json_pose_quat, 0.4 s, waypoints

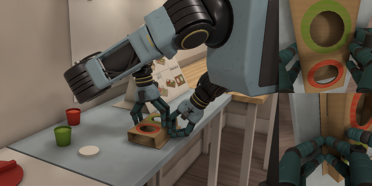R 334 84 876, 45 34 -83, 66 50 56, 0, tips 18 -8 130, 19 6 129, -19 6 130, -19 -8 130. L 379 142 902, -18 -14 -97, -77 -60 23, 82, tips 19 48 131, 19 -51 131, -19 -51 131, -19 48 131. Base. Camera -490 626 1307, 86 -43 -29, -45 -90 0
{"right": {"position": [0.334, 0.084, 0.876], "rotation": [0.130, 0.428, 0.855, 0.261], "gripper": 0.000, "thumb": [0.018, -0.008, 0.130], "index": [0.019, 0.006, 0.129], "middle": [-0.019, 0.006, 0.130], "ring": [-0.019, -0.008, 0.130]}, "left": {"position": [0.379, 0.142, 0.902], "rotation": [0.103, 0.892, -0.438, -0.052], "gripper": 0.082, "thumb": [0.019, 0.048, 0.131], "index": [0.019, -0.051, 0.131], "middle": [-0.019, -0.051, 0.131], "ring": [-0.019, 0.048, 0.131]}, "base": [0.000, 0.000, 0.000]}

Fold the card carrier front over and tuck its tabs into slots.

{"right": {"position": [0.342, 0.087, 0.872], "rotation": [0.132, 0.429, 0.854, 0.262], "gripper": 0.028, "thumb": [0.019, -0.015, 0.133], "index": [0.019, 0.029, 0.135], "middle": [-0.019, 0.030, 0.135], "ring": [-0.019, -0.016, 0.133]}, "left": {"position": [0.371, 0.135, 0.897], "rotation": [0.106, 0.887, -0.445, -0.052], "gripper": 0.067, "thumb": [0.019, 0.047, 0.131], "index": [0.019, -0.019, 0.129], "middle": [-0.019, -0.014, 0.128]}}
